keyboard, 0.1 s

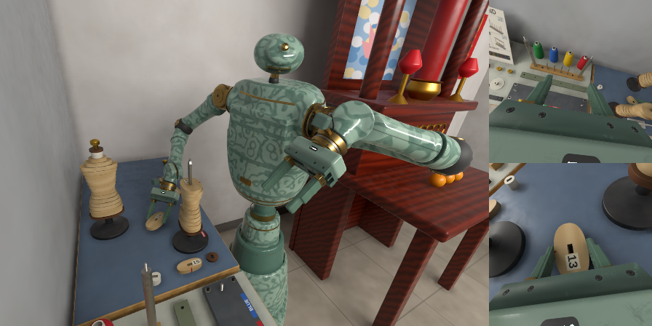R -307 659 826, -17 70 -70, -97 -1 24, 59. L 88 247 405, -66 65 -39, -52 -1 86, 67. Base. Camera 1485, 3 42 91, 100 -8 0

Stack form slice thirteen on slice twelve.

R> d4 r23 s3 q2 x4
